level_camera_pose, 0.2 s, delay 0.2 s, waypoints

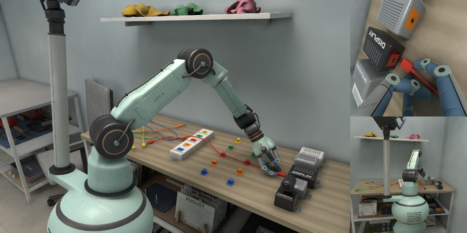R 404 602 869, 50 76 -42, -58 65 49, 32, tips 0 28 103, 19 9 148, -20 9 147. Base. Camera 622, -1 37 93, 100 3 0
R601650467550576458442565549032t500500500i500500500m500500500 B500500500

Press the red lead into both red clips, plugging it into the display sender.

R601650466550576458442565549034t500500499i502503499
